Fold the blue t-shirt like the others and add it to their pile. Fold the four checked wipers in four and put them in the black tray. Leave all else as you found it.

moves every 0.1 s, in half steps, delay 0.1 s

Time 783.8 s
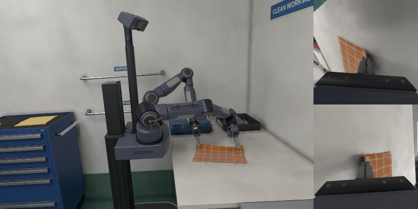C512 R621651562507582443480445419003e563576544 L561651577507582443520554581003e553537653

hold
hold
L500500498
R499498496 L501500496
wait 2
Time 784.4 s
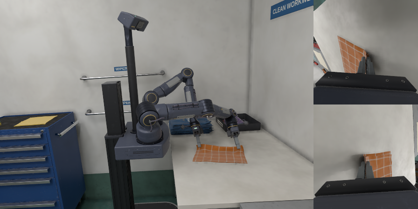C512 R621651562508582443480446419003e563576543 L561651576507582443520554581003e554537652

hold
R497496495500500500509 L497496495500500500509
R496492491500500500521 L496494491500500500520
R495492489 L495492489
R495492489500500500531 L495492489500500498528
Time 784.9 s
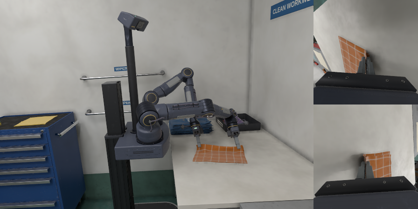C512 R621650560507582443480445419011e564574542 L561650575507582443520554581014e554536651

R495492489e503498487 L495492489
R496492491e503502489 L496492491500500500500
R496496493
R498492499 L498492500
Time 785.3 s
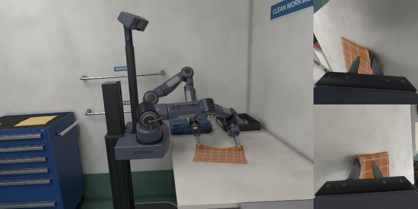C512 R620649559507582443480445419035e564574539 L560649573507582443520554581035e554535649

R496462509 L497464513
R495434520500502500500 L494434524
R494436518503506497500 L494436526503506497500
R496458509507510496500 L499456519505512497503
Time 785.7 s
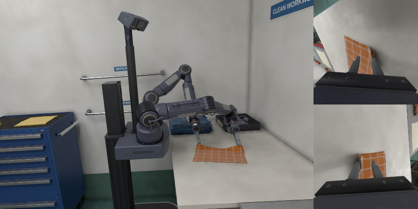C512 R620640561507582443479446419035e564567540 L560640577507582444521554581035e546527656

R497476495511518495500 L505472511509518494503
R497484486516526492503 L513480511512524491500
R497488480518530489500e505490453 L518484508513528488500
R497490474518530489504e505492447 L527486508513530488500
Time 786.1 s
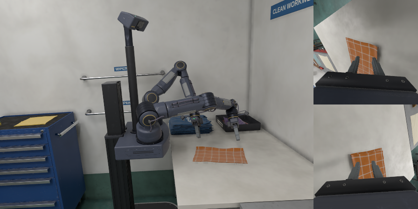C512 R619636561504586449467453418035e565564536 L561635580504585448533548581038e542524657

R496492468518530489500e503490441 L533488506513530488500
R497492466518530489500 L537490507513528488503
R499492463518530489500 L540490504513528488500
R496494462518528489503 L543490506513528488500
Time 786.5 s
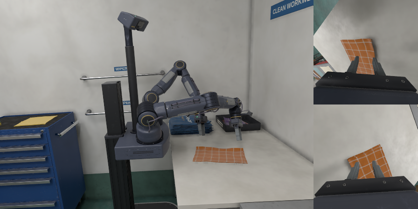C512 R619634554501592462443469424039e565561520 L570632582501590457556535575041e543523656

R498494459518528489500 L547492505515528488500
R498496461518528489500 L548494502513528488500
R499496463518530489500 L549496504513528488500
R497498466516530490500e487502441 L549496504513528488503
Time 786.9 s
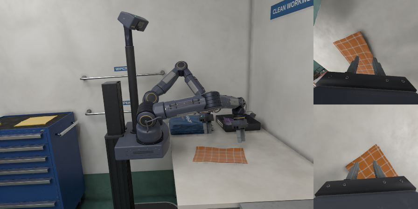C512 R619633545502597474426484435042e563558506 L580631583501594466574522564041e546526653

R496498470516528492500 L546496503513528488500
R497498474516530492503 L544500501512530491500
R496500476514532497500 L544502495511532493500
R494502477511532501500 L543504489507532496500
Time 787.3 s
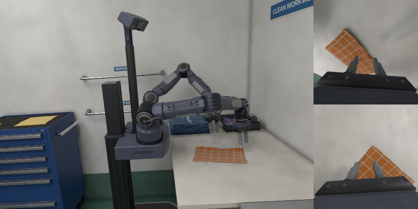C512 R619633539504599485412496452042e560558496 L590630583501597475588511547044e551530649

R495504479511534501500 L543506483507534496500e532544481
R493506479511534501500 L544508478507534496500
R491510480511532503500 L544510470506532499500
R491510480511532503500 L547514465506532499500
